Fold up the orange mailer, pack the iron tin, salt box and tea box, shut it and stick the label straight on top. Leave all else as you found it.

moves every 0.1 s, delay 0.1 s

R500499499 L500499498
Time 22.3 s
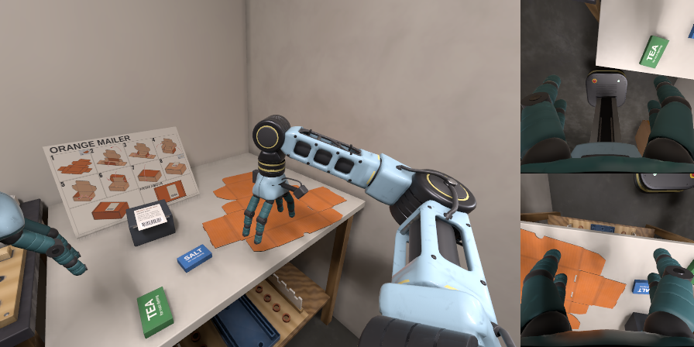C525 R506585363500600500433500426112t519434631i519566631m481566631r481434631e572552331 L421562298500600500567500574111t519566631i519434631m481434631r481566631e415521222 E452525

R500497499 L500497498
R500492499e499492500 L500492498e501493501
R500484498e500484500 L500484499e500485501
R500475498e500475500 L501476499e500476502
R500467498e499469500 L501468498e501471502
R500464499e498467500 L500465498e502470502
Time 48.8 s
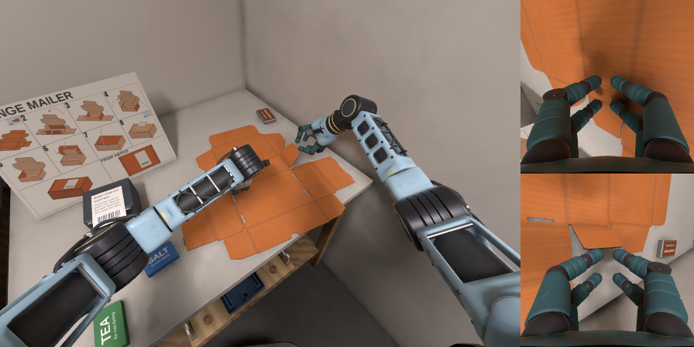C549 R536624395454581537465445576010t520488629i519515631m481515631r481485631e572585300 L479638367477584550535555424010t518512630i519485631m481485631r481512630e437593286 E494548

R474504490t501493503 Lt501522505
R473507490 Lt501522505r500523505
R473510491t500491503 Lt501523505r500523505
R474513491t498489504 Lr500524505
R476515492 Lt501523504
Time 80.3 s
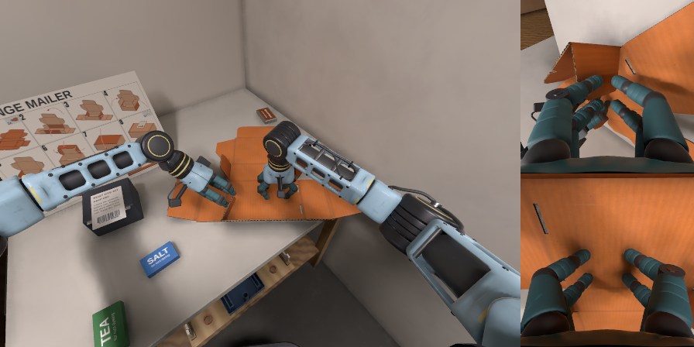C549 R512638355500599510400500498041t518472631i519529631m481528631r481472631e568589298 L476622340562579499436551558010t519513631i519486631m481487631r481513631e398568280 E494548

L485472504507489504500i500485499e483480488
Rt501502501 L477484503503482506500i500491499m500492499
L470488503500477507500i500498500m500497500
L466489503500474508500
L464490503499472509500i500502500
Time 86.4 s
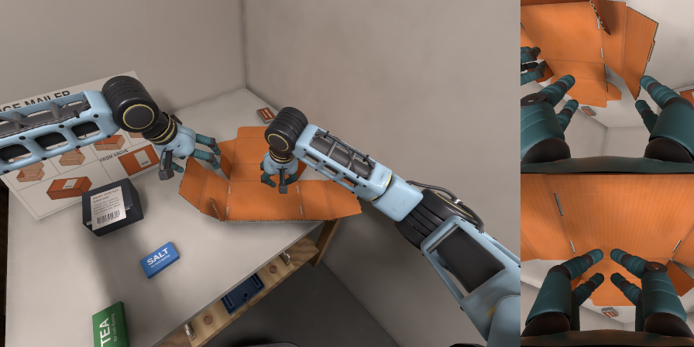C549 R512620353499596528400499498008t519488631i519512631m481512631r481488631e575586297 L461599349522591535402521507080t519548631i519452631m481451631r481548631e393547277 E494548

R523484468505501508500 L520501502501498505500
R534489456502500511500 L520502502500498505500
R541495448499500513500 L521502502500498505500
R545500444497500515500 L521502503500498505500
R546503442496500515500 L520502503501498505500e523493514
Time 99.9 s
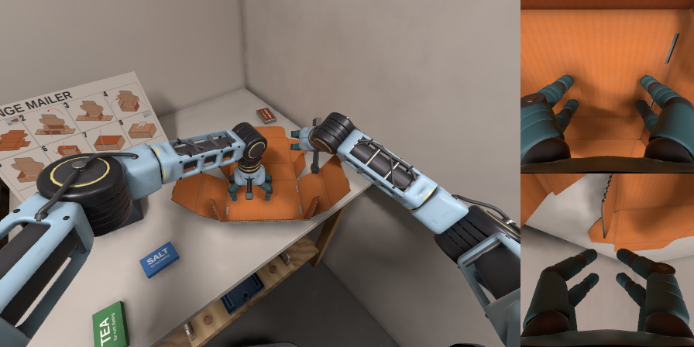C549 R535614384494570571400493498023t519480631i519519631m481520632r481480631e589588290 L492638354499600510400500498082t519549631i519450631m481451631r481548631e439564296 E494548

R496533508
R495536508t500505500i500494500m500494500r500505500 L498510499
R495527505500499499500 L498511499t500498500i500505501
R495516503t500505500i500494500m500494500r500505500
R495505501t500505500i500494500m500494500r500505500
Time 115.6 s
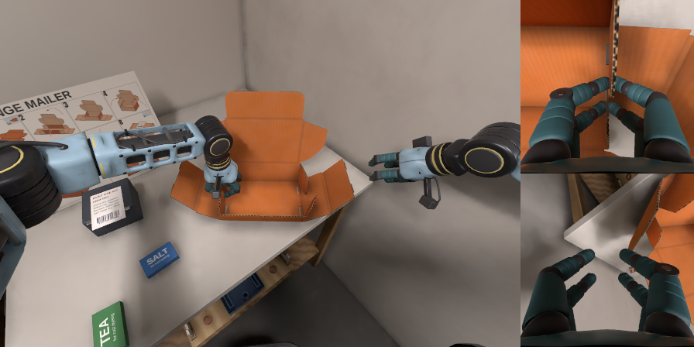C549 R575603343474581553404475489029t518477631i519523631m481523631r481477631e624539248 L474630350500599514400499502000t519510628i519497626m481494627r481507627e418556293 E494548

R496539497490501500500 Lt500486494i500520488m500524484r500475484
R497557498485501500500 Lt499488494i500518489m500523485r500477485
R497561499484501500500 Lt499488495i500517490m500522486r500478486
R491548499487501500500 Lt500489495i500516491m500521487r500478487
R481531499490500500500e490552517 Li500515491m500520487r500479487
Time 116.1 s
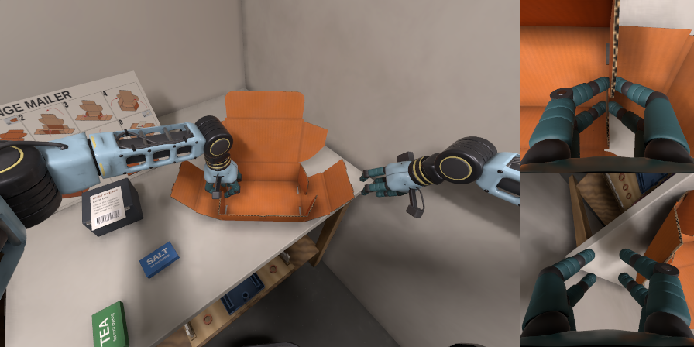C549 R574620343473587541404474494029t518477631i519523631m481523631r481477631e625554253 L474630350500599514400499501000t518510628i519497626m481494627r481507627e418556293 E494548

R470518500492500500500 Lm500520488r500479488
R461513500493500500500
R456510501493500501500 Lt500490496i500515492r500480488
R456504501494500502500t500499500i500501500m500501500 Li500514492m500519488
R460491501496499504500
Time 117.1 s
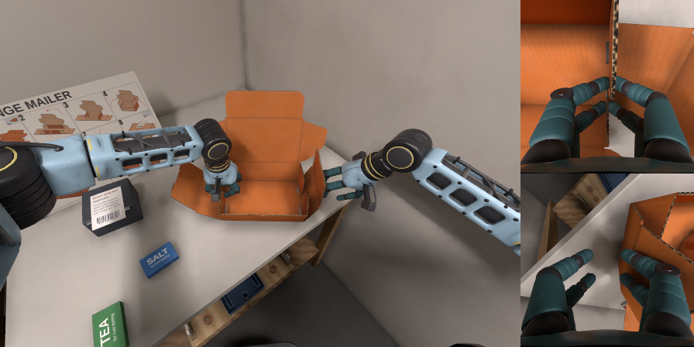C549 R547620343463589527407462496033t518475631i519524631m481525631r481476631e614580267 L474630350500598520400500502000t519511628i519497627m481494627r481507628e417556293 E494548

R479490500 L499506499518501499500e489497496
Ri500502500 L500507499515501499500
L499509500507500499500
R498499499 L499512501499500500500
L499514502494500500500
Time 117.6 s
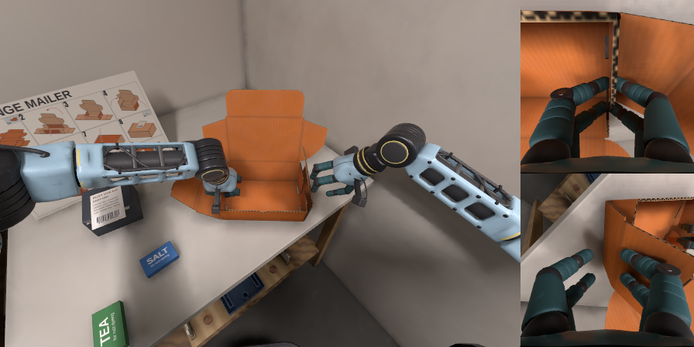C549 R541616344458586527410457495033t518475631i519524631m481525631r481475631e612582270 L474630351501592539400500503000t519511628i519497627m481494627r481507627e412554292 E494548

Ri500503501 L499517503491500500500
L498519504490500500500t500489495i500515491m500517491r500482491
L498521505489500500500
L498518504490500500500
L499515502492500500500
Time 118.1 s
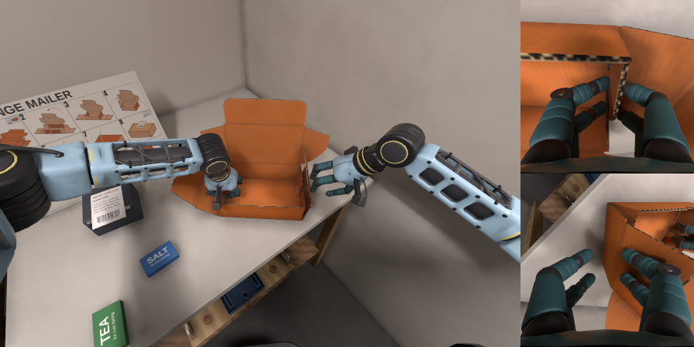C549 R541616344457586527410457495034t518475631i519525631m481525631r481475631e612583271 L474634352501596529400500503000t518511628i519497627m481493626r481506627e415557293 E494548

L499512501494500500500
hold
hold
hold
hold
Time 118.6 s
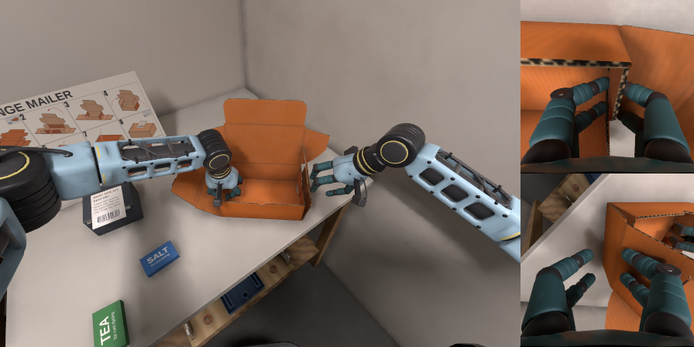C549 R541616344457586528410457495034t518475631i519525631m481525631r481475631e612583271 L474635353501597524400500503000t518511628i519497627m481494626r481507627e418558294 E494548

Ri500501500
hold
R499501501
R499501502
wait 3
R487498502500501500500
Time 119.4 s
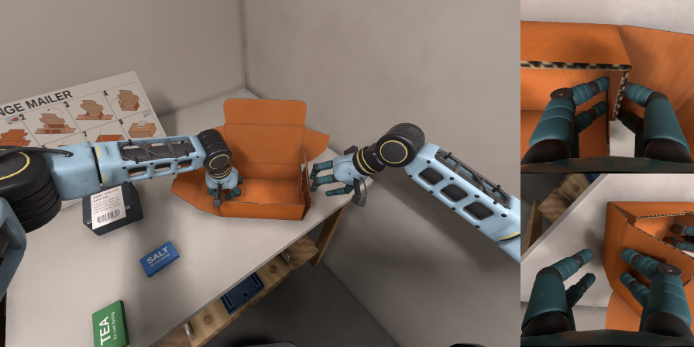C549 R541617344457586527410457495034t518475631i519525631m481525631r481475631e611583271 L474635353501597524400500503000t518511628i519497627m481494626r481507627e418558294 E494548

R476497503500502500500t500498500i500503501m500501500r500498500
R475497503i500504501
R483499502500501501500t500496500i500507501m500504500r500496500
R490501501i500513502
R493503500499501502500t500496500i500518502m500505500r500496500
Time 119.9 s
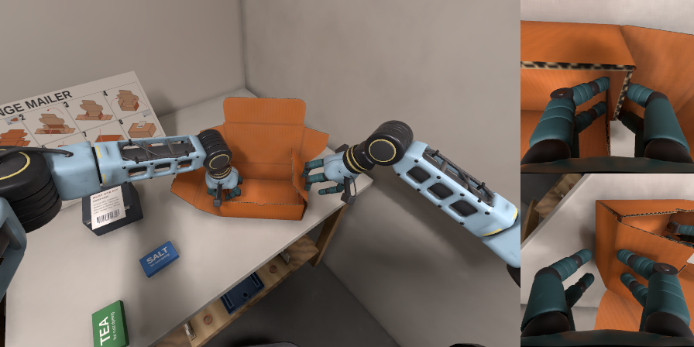C549 R535616345458586528410457496030t518473631i519519629m481527632r481473631e608585274 L474635353501597524400500503000t518511628i519497627m481494626r481507627e417558294 E494548

R493504500t500497500i500522502r500496500
R493504500t500496500i500525502m500504500r500496500
R494504500500501501500t500496500i500525501m500504500r500496500
R495504500500500501500t500495500i500522500m500505500r500495500
R494505500500500502500i500517499m500504500
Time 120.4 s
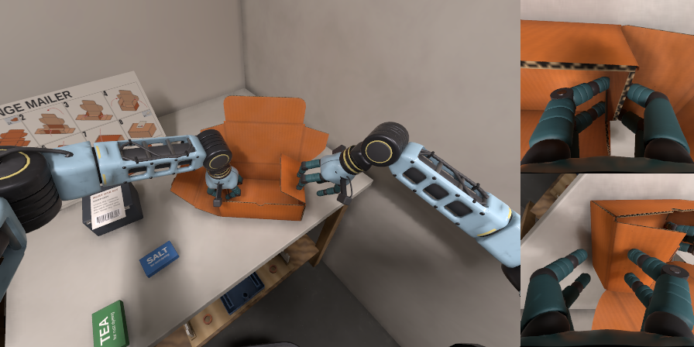C549 R533616345456586527411455497052t518467631i519536631m481532631r481468631e607586275 L474635353501597524400500503000t518511628i519497627m481494626r481507627e417558294 E494548

R493506500500501501500m500503500r500496500
R489510500499502501500i500505500r500498500
R485512499i500498501
R484513499499502500500t500502500i500496501m500497500r500503500
R485512499499502499500t500508499i500486501m500488498r500512499
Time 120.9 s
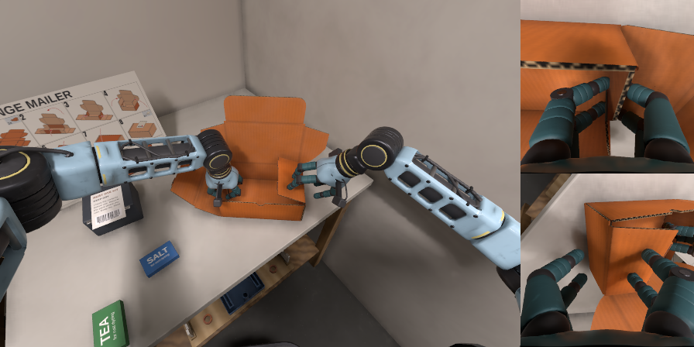C549 R531619345454585527412453498070t518464631i519550630m481536631r481464631e606588275 L474635353501597524400500503000t518511628i519497627m481494626r481507627e418558294 E494548

R487510499499502496500t500516496i500473498m500475494r500525494
R489509499499502492500t500519495i500469496m500472492r500528492
R491511499498502487500t500494501i500492500m500509501r500492501
R491513498498502483500t500491503i500498501m500516504
R492515498498502483500t500489503i500502501m500520504r500484503
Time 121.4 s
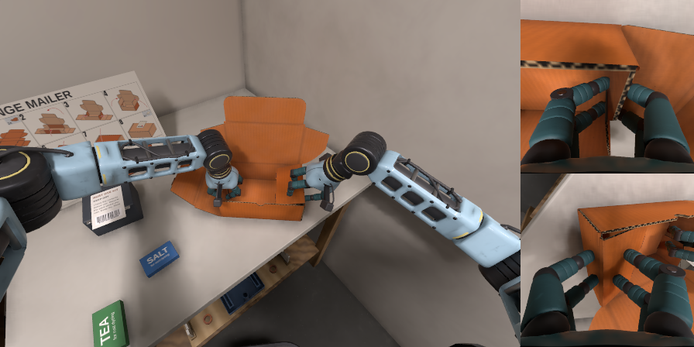C549 R526623344460588527409458502035t518477629i519528630m481516628r481480628e602590278 L474635353501597524400500503000t518511628i519497627m481494626r481507627e417558294 E494548

R496514499498502485500t500499501i500498501m500505501r500495501
R500511499499501489500t500503500m500499500r500501500
R502509499499501492500t500505500i500499500m500495500r500505500
R502507499500500494500t500503499i500496499m500496499
R501506500500500496500t500505498i500491498m500492498r500508498
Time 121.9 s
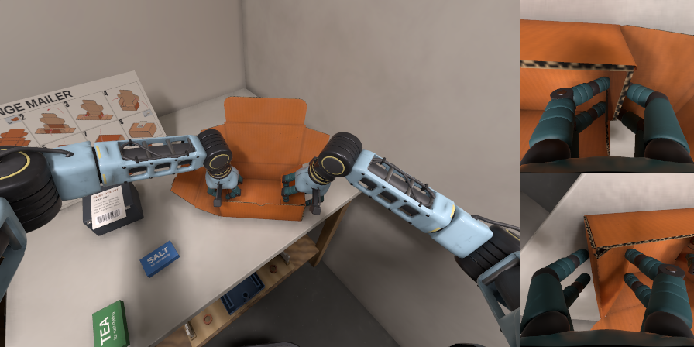C549 R526628343477594525403476504043t518471631i519530631m481530631r481469631e596591283 L474635353501597524400500503000t518511628i519497627m481494626r481507627e418558294 E494548

R502505500t500506498i500488498m500491498r500509498
R502505500
R503506500500500501500t500504500i500491499m500495500r500505500
R503507500t500505500i500490498m500495499r500505499
R503507500500500502500t500506500i500489498m500494499r500507499
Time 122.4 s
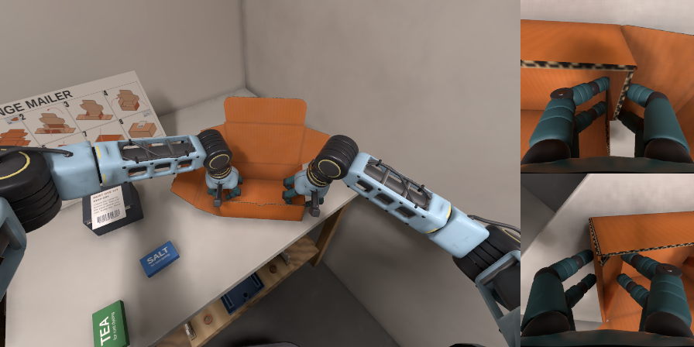C549 R526630343480595526402479505030t518477630i519524630m481520629r481478629e596591283 L475635353501597524400500503000t518511628i519497627m481494626r481507627e418558294 E494548

R503507500t500507499i500488497m500492498r500508498
R503506500500500502500t500507499i500487497m500491498r500508498
R503507500t500506498i500486496m500490497r500508498
R503507500500500502500t500506498i500485495m500489496r500508498
R504508500500500502500t500506498i500484494m500487495r500508498
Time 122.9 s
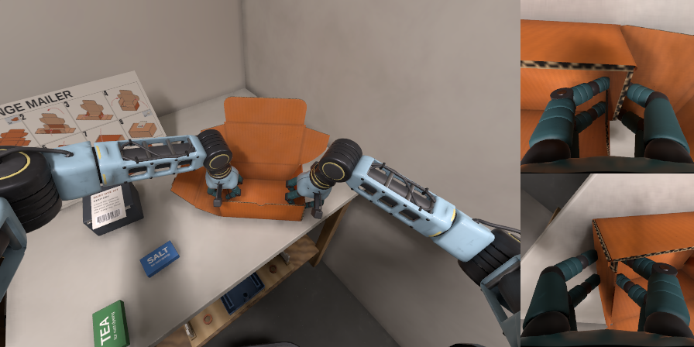C549 R528631343478594526403476504020t518483629i519519630m481517629r481484628e598591281 L475635353501597524400500503000t518511628i519497627m481494626r481507627e418558294 E494548

R504508500499500502500i500483494m500486495r500508498
R504508500499500502500t500506499i500482493m500484494r500508498
R503508500i500481492m500483493r500508497
R503508500500500502500t500506498i500480492m500482492r500509497
R503508500i500480491m500480492r500509497
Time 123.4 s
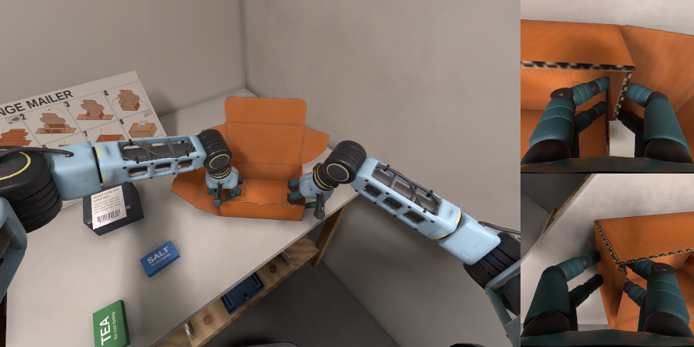C549 R529632344475593526404473504015t518486628i519517630m481517629r481488628e599591280 L475635353501597524400500503000t518511628i519497627m481494626r481507627e418558294 E494548

Rt500506498i500480491m500480491r500509497
R502508500499500500500t500506498i500479490m500479490r500509497
Rt501507498i500478489m500478489r500510496
hold
Rt500507498i500477488m500477488r500511496
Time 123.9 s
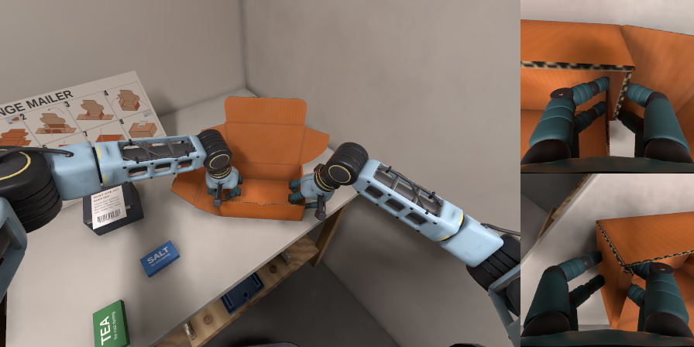C549 R529633344474593526404472504010t518488627i519514629m481515628r481490626e600591279 L475635353501597524400500503000t518511628i519497627m481494626r481507627e418558294 E494548

Rt500508497i500477487m500476487r500512495
Ri500476487m500475486r500513495
Rt500509497i500475486m500474486
Ri500474485m500473484r500514494
Rt500510496m500472484r500515494
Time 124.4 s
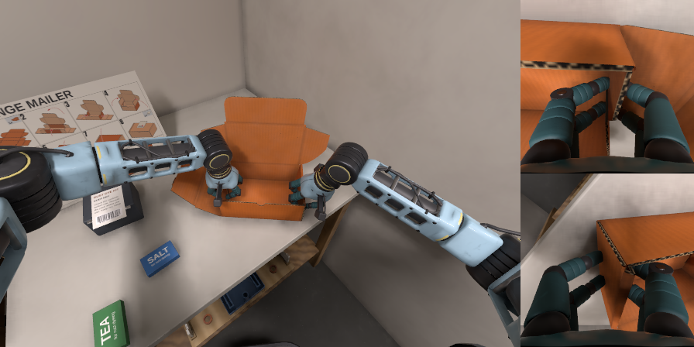C549 R529633344474593526404472504008t518489627i519513629m481514628r481491626e600591279 L475635353501597524400500503000t518511628i519497627m481494626r481507627e418558294 E494548

Ri500473484m500472483r500516493
Rt501511495i500472483m500471482r500517492 L500501501500500500500
Ri500472482m500470481
Rt500512495i500471481m500469480r500518491
hold
